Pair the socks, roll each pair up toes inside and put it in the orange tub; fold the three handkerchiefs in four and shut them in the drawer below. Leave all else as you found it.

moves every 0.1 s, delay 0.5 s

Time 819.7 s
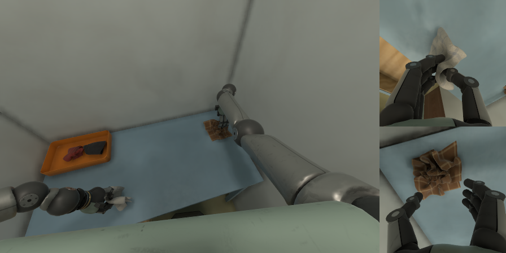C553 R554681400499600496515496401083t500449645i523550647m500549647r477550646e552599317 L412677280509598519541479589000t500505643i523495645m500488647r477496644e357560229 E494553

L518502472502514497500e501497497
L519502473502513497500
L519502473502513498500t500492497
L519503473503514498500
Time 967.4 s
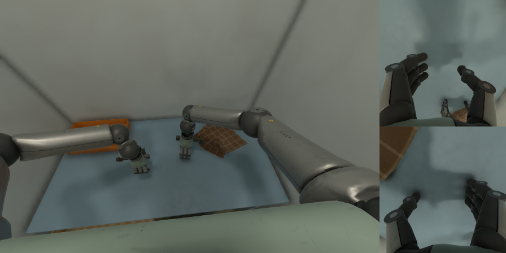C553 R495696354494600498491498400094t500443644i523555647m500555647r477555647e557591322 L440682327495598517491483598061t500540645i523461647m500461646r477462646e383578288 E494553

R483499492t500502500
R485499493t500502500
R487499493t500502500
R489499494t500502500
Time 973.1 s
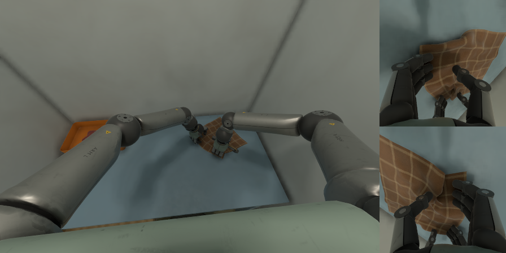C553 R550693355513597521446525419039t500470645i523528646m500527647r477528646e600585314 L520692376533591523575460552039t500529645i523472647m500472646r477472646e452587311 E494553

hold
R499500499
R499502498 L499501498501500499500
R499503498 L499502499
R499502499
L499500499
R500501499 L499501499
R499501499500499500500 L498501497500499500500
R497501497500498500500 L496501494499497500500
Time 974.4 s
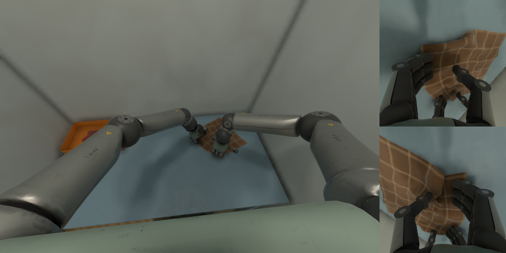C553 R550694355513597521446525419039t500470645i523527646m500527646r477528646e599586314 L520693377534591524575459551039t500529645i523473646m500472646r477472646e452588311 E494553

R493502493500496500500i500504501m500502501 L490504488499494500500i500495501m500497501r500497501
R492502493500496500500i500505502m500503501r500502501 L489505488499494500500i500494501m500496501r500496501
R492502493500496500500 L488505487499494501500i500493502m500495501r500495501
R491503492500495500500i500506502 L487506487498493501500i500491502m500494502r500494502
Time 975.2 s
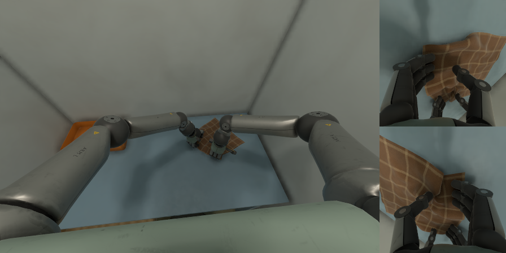C553 R545694352510597522454524415038t500470645i523525646m500527646r477527646e598587315 L514694370529592527567460563036t500529645i523476645m500476646r477476646e443588312 E494553

R489504491500495500500i500510502 L483510482498492501500i500487503m500489502r500490502
R489504490500495500500 L483510482498491501500i500485503r500489502
R488504490500494500500i500510501 L482511481498491501500m500488502r500488502
R488504490500494500500m500506501r500504500 L481511481498491501500i500484503m500487503r500488503
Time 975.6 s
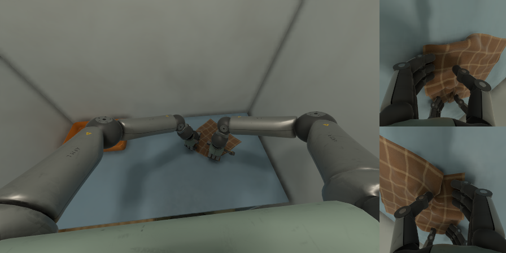C553 R542694350509597522461524411039t500470645i523525646m500527646r477526646e597587315 L510694366525592529560462570035t500529645i523476645m500476646r477476646e437589311 E494553

R488504490501494500500i500510501 L480512480498491501500i500483503m500486503r500487503
R488504489501494500500i500509502m500507501 L480512480498491501500i500482503m500486503r500487503
R489504489500494500500 L480512479497491502500i500481503m500485503r500486503
R489504490500495500500r500503501 L480512479497491501500i500480503m500485503r500486503
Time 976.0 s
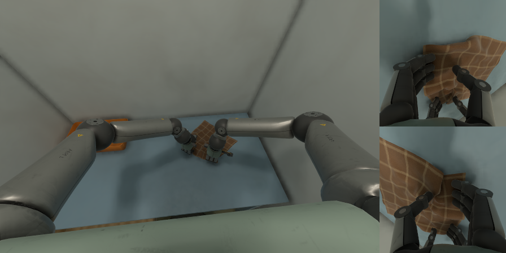C553 R537694347507597523467524408038t500470645i523526646m500526647r477527647e596588316 L504694360520593530551464578036t500529645i523477645m500476646r477475646e430590310 E494553

R488504490500495500500 L480512479498491501500m500484503r500485503
R488504489500494500500r500502501 L479513479498492501500i500480503
R488504489501494500500 L479512478498492501500m500484502r500485502
R489504490501494500500 L479512478498491501500i500480503m500484502r500485502
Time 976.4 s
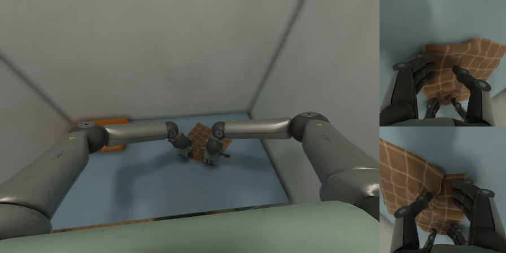C553 R533694344505597524476524406039t500470645i523528646m500527646r477529646e594589317 L498694354515594531540466585036t500529645i523476645m500475646r477475646e424591308 E494553

R489504490500494500500r500502501 L480512479498491501500
R489504490500495500500 L480512479498492501500i500481503
R489503490500495500500 L481512479499492501500m500486502
R489503490500495500500r500502501 L482511480499492501500m500487502
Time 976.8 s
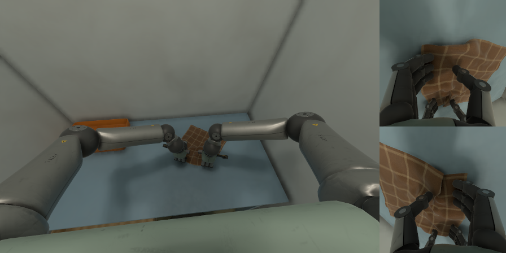C553 R529694340503597523483524404040t500470645i523528646m500528646r477529647e592589317 L492694348511595530530468590037t500529645i523474646m500474646r477474647e419593306 E494553

R490503491501495500500i500507502 L482510480498493501500i500482503
R490503491501495500500 L482510481499493501500m500489502r500490501
R491503491500496501500r500501500 L483510482499493500500m500491502r500492501
R492503492500496501500i500506502m500503501 L484509482499493500500i500484502m500492502r500494501
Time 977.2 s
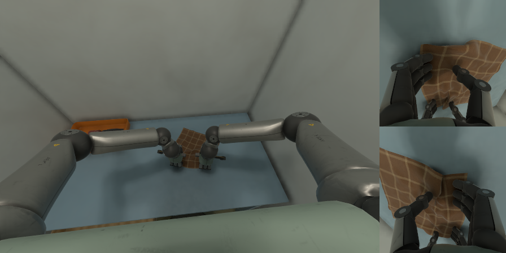C553 R524694337501597524492524403041t500470645i523529646m500529647r477528647e590590318 L485694340506596528517471594041t500529645i523472646m500470646r477470647e413594303 E494553

R493503492501496500500 L485509483500494501500i500485502m500493502r500495501
R493503492501496500500i500506502m500502501r500499500 L485508484500495501500m500494501r500497501
R494503493500496500500 L485507485499495501500i500486502m500495501r500498501
R495503494500497500500i500506502m500502501 L486507486499495501500i500487502r500499501
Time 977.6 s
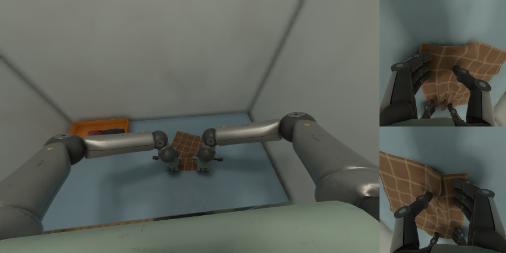C553 R520694333500597524499524403042t500470645i523529647m500530647r477529647e587591318 L479693334503596527506473596043t500529645i523470647m500468647r477467647e409596300 E494553

R496503494500497500500 L487506487500496501500i500488502m500497501r500501500
R496503494500497500500i500505501m500501500 L488506488500496501500i500489502m500498501r500501500
R498503495 L490506490500497500500i500490502r500502500
R501503496501499499500 L493505494m500499500r500503499
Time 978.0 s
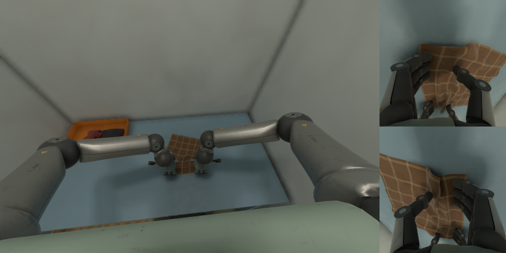C553 R516694331498597524505524403041t500470645i523529647m500529647r477529647e586591318 L475693328500597525497475597044t500529645i523469647m500468648r477466648e405597298 E494553

Rm500501500 Li500490501m500499500r500504499
Li500491501m500500499
Ri500505501m500501500
L496504497i500491502m500501500
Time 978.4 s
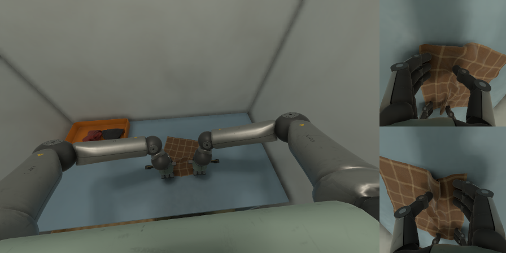C553 R514694329496597523509524403041t500470645i523529647m500529647r477528647e584592319 L472693324499597524490476597043t500529645i523469648m500468648r477467648e403597296 E494553

Rm500501500 Li500492502m500501500r500501500
R502498499500499500500m500500499 L496500498m500502500
R502492499499499501500m500500499 L497493497500501502500m500502500
R501484502499500501500m500499500 L500486501i500493501
R502479507499501500500i500497499 L501480508501501501500i500502499
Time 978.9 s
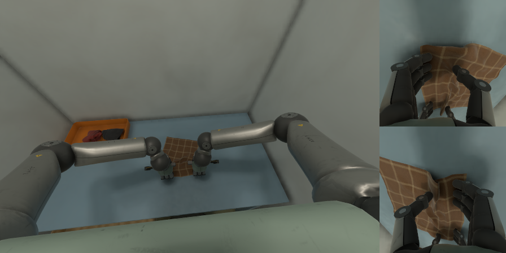C553 R514694328497597524509524403041t500470645i523528647m500529647r477528647e584592319 L471694323499597524489476596042t500529645i523470647m500469647r477471647e402598295 E494553

R502480515i500496499 L501480517501502500500i500507498
R503486523500502500500i500496499 L501486526500503500500i500508498
R504491528500503500500 L501492531500503500500
R505496527500503500500 L501496533500503500500
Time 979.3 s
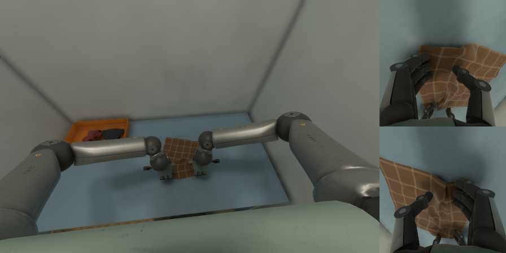C553 R514692328496597523510523403041t500470645i523532648m500529646r477528647e585591318 L470692322497597524490476597041t500529645i523465649m500471647r477472647e403597295 E494553

R505499526500503500500 L502499532500503500500
R505499527500503500500 L502499533500504500500i500501500
R505500526500503500500 L502499533500504500500
R505500526500503500500 L502499534501504500500
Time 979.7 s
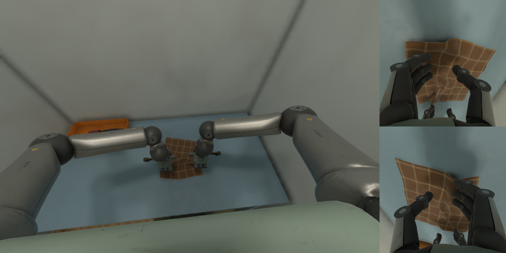C553 R515685335496597523508523403040t500470645i523529647m500528647r477528647e586586320 L471685330498597524493476597040t500529645i523469647m500471647r477472647e403593298 E494553

R505499527501503500500 L502499534501503500500
R505499526501504501500 L502500532500503500500
R505500527 L502500533500504500500
R505501526500503500500e489495505 L501500531501504500500
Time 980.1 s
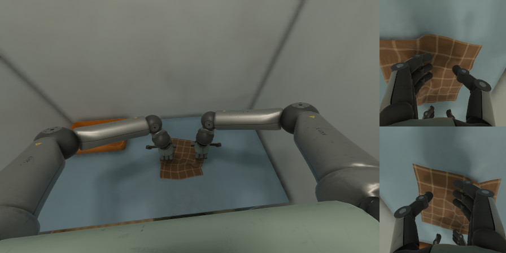C553 R518684348498598522503522402040t500470645i523529647m500528647r477528647e586584321 L471684346499597524499476597040t500529645i523472647m500471647r477472647e407590301 E494553

R504504524 L500504528501503500500
R503509521501502500500 L500509524500503500500
R503511516 L500510519
R503509511 L500508513501501500500
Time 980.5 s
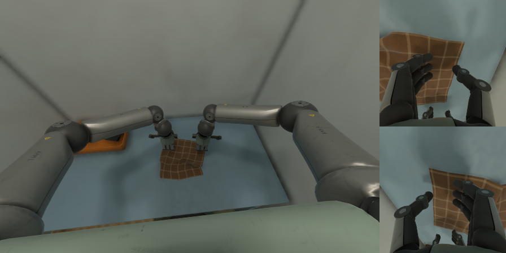C553 R520684360498597522497522403040t500470645i523529647m500528647r477528647e585583322 L472684362500597524504476597040t500529645i523472647m500471647r477472647e413588305 E494553

R501505505500500500500 L500505506
R500501501 L500501501
L500499499
R500499499
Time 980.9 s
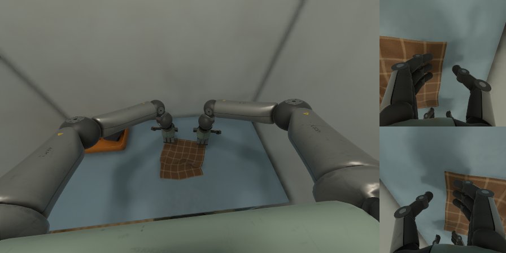C553 R522687370499597522495522403040t500470645i523529647m500528647r477528647e581582323 L472687373501597524509476597040t500529645i523472647m500471647r477472647e422587309 E494553

hold
hold
hold
L500500498
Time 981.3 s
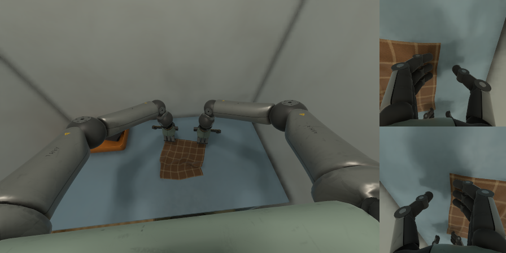C553 R522689373499597522494522403040t500470645i523529647m500528647r477528647e579583323 L472689377501597524510476596040t500529645i523472647m500471647r477472647e426588309 E494553

hold
L500500499
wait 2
R499501499500501500500 L500501498
R499503498 L501503499500500499500
R499504498 L501503499
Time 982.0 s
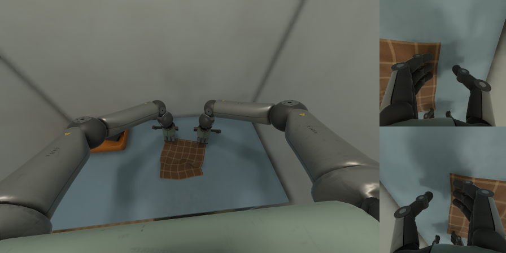C553 R522689374499597523494522403040t500470645i523529647m500528647r477528647e579583323 L473689377501597525510475596040t500529645i523472647m500471647r477472647e426588309 E494553

R499504498500501500500 L500503499
R499504498 L500503499
R499504498 L501503499
R499504498500501499500 L501503499499500499500
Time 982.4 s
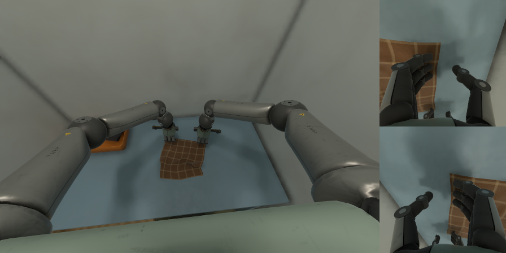C553 R522690374499597522494522403040t500470645i523529647m500528647r477528647e579584323 L473690377501597525510475596040t500529645i523472647m500471647r477472647e426588309 E494553

R499504498 L500503499
R499502498
hold
hold
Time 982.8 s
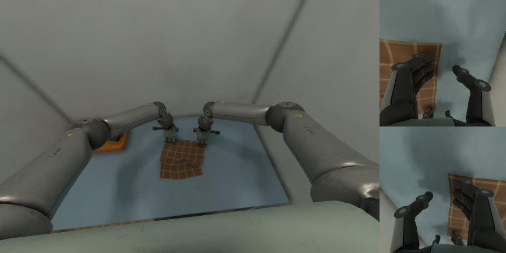C553 R522692373499597522492522403040t500470645i523529647m500528647r477528647e578585323 L473692377502597524510476596040t500529645i523472647m500471647r477472647e427589309 E494553

hold
hold
hold
L499498499
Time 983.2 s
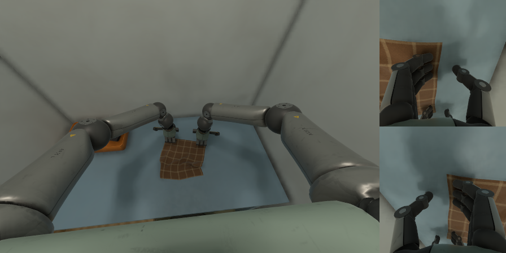C553 R522694373500598522492522403040t500470645i523529647m500528647r477528647e576586322 L473693378503597523509476597040t500529645i523472647m500471647r477472647e428590309 E494553

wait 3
R500500499 L500500499
R500501499501500501500 L500502499501500501500
R500502499 L500503499
R501502499 L500502499
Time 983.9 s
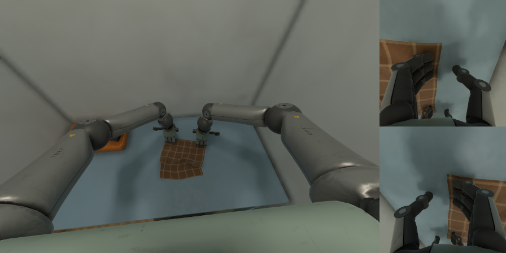C553 R522694373500597522492522403040t500470645i523529647m500528647r477528647e576586322 L473693378503597523509476597040t500529645i523472647m500471647r477472647e428589309 E494553

L500502499
hold
R499501500r500500499 L499501499
R497501503500499500500 L497501500500499500500
R494501505500498500500 L494501501500498500500
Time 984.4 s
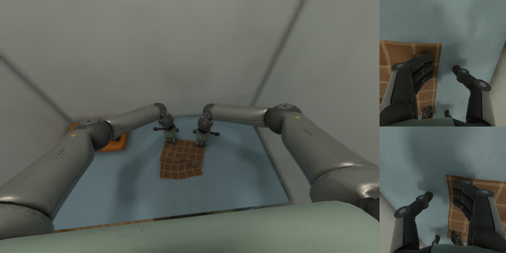C553 R522694373499597523491523403040t500470645i523528646m500528647r477528647e577586322 L473694378502597524510476597039t500529645i523472647m500472647r477472647e429590309 E494553

R493500506501497500500 L492501501501497500500m500499500
R492500506501496500500 L491501501501497500500
R491500507500496500500i500502501 L490501501500497500500
R490499508500496500500 L489501501500496500500m500499500
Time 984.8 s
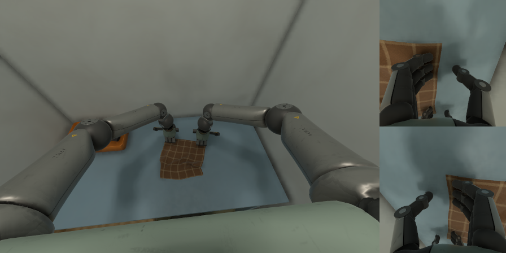C553 R521694374500597523492523403040t500470645i523527646m500528647r477528647e577587323 L473694378502597524509476597039t500529645i523472647m500472647r477472647e429590309 E494553

R489499508501496501500 L489501501500496500500
R490499508501496501500 L488501501500496500500
R490499508500496500500 L488500501500496500500r500499500
R490499508500497500500 L489501501500496500500m500499500
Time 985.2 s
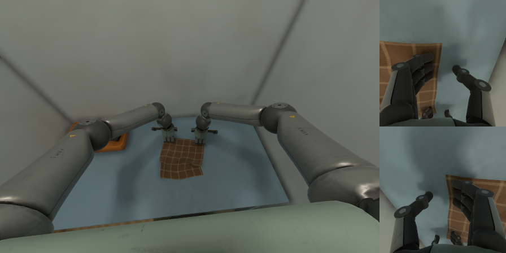C553 R518694376499597523497523403040t500470645i523527646m500528647r477528646e573586323 L470694379501597524505476597039t500529645i523472646m500473647r477473647e428590309 E494553

R490499508501497500500 L490501501501496500500i500499500
R492499508501496500500 L490500501501496501500
R492498507500497500500 L491500501500497501500i500498501
R494499505500497500500 L492500500500497500500
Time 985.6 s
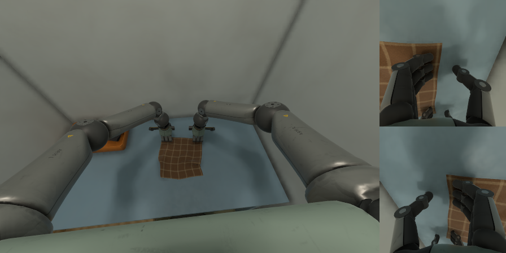C553 R514694380497597523502523403040t500470645i523528647m500528647r477528646e568586324 L465694380500597524500476597039t500529645i523473646m500472646r477473647e427590309 E494553

R494499504 L494501500
R496500503500499500500i500499500 L495501500500498500500
Lr500499501
hold
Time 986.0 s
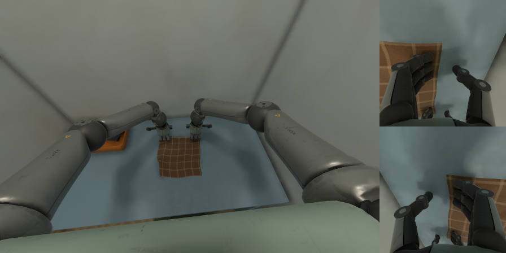C553 R511694384496597523507523403040t500470645i523528647m500528647r477528646e562586324 L462694381498597524495475597039t500529645i523473646m500472646r477473646e425590308 E494553

hold
R501493499 L500493497
R501486497t500498500i500502500m500502500r500502501 L500487496t500502500i500496500m500499500r500497500
R501485490498500500500t500495500i500506500m500505500r500505501 L499485489498501500500t500506500i500495500m500495500r500495500
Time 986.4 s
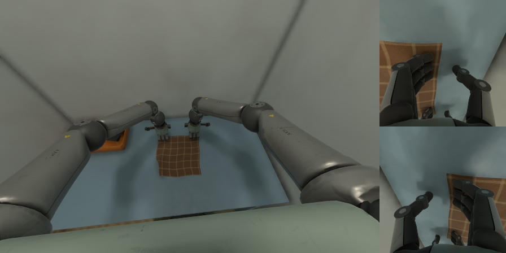C553 R508694386496597522510522403040t500470645i523528647m500528647r477528646e557586324 L459694382497597524491476597039t500529645i523472647m500472646r477472646e425590308 E494553

R502489479495500500500t500491500i500509500m500509500r500509500 L498488479495501499500t500509500i500492499m500492500r500492499
R503494471493501500500t500490500i500510500m500510500r500510500 L498493471493500499500t500510500i500492500m500490500r500491500
R504497466492501499500 L498497465492500499500
R504499464492501499500r500504500 L499499464493500500500r500496500
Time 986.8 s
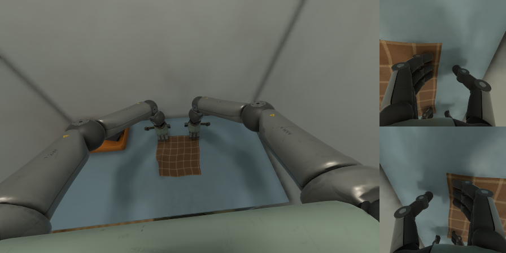C553 R508692386496597522510522403040t500470645i523528647m500528647r477528646e557585324 L459692381497597524491476597040t500529645i523471647m500472646r477471647e424589308 E494553

R504500465493501499500 L499499466493501500500i500498500
R504501466494500499500 L499501466493501499500
R503502466494500500500 L499502466493501499500
R503503469494501500500 L499503470494501500500
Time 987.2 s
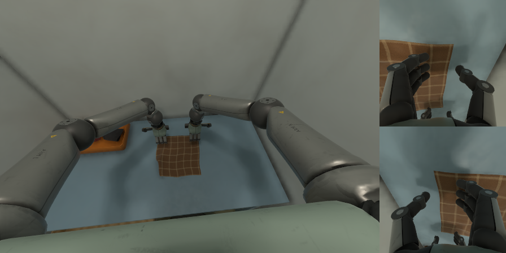C553 R509689377496599515509515402056t500463645i523537647m500536647r477537647e563583325 L459688372499599516491484598056t500537645i523463647m500464646r477463647e418587307 E494553

R503503473495500499500 L500503475495500500500
R503503480496500499500 L500503480496500500500
R502503486497500500500 L500502486497500500500
R500501492 L499501492498500500500
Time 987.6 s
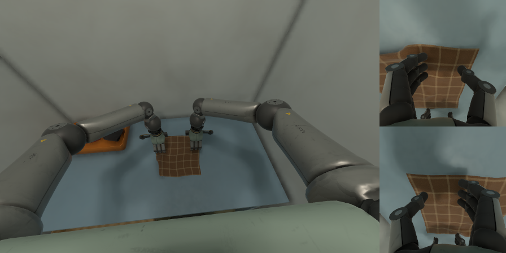C553 R510689361497600505509505401062t500460645i523539647m500539647r477539647e569584324 L458689356500600506492494600061t500540645i523461647m500461646r477461647e411589304 E494553

R500500497499500500500
R500499499
hold
hold
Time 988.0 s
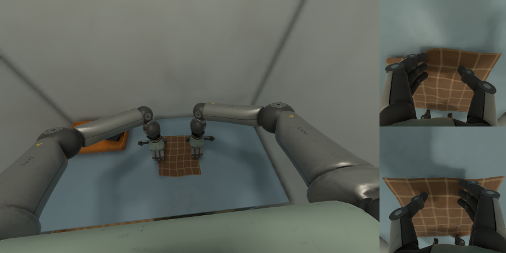C553 R512691351498600498508498400062t500460645i523539647m500539647r477539647e572586323 L458690347500600499493501600061t500540645i523461647m500461646r477461647e408591302 E494553

hold
L501499499
L502499499
hold
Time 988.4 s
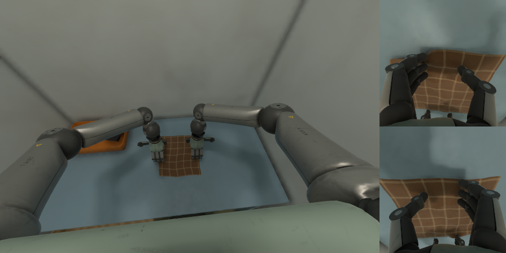C553 R512691350498600497508497400062t500460645i523539647m500539647r477539647e572587323 L458691346500600498493502600061t500540645i523461647m500461646r477461647e408591301 E494553

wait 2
R500501499 L501501500
R500503499500501500500 L502503500500501500500
R499504499 L503504500
R499504499500501500500 L503503500
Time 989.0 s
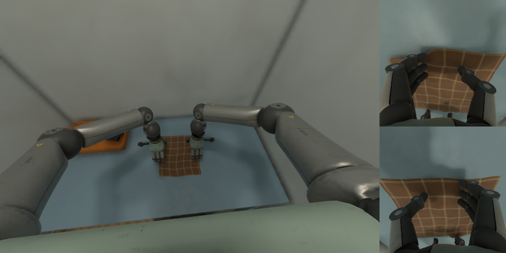C553 R512691350498600497508497400062t500460645i523539647m500539647r477539647e572587323 L458691346500600498493502600061t500540645i523461647m500461646r477461647e408591301 E494553

R500504499500501500500 L503503500500501500500
R500503499500501500500 L502504500
R499503498500501500500 L502504501
R499503498500501500500 L503503501500501499500
R500502499
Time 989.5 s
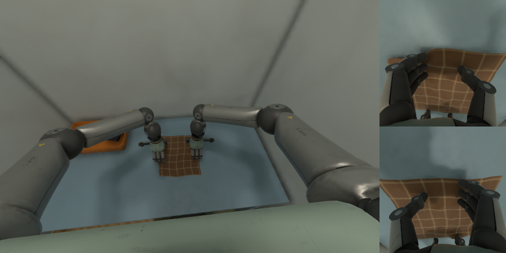C553 R511692350498600497507497400062t500460645i523539647m500539647r477539647e571587323 L459692346500600498493502600061t500540645i523461647m500461646r477461647e409591302 E494553

hold
hold
hold
R500501498 L500501498
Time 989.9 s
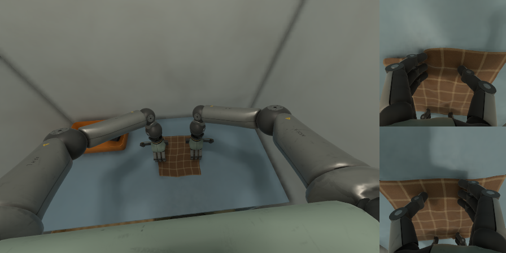C553 R511694350498600496506497400062t500460645i523539647m500539647r477539647e570588323 L459694347500600498494502600061t500540645i523461647m500461646r477461647e411592302 E494553

R500503498 L500503498500499501500
R500504498 L500503498
R501503499 L501502498
L500503499
hold
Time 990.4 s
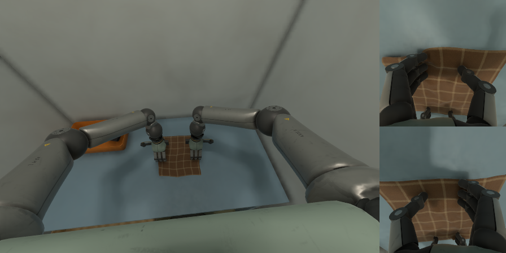C553 R511695350498600496505496400062t500460645i523539647m500539647r477539647e570589322 L460695347501600498495502600061t500540645i523461647m500461646r477461647e411592302 E494553

L500502498t500501500
Rt500501501i500498500m500498500r500498500 Lt500499500i500502500m500502500r500502500
Rt500503500 Lt500497500
Rt500508499i500496499m500496499r500496499 Lt500492500i500504500m500504500r500504500
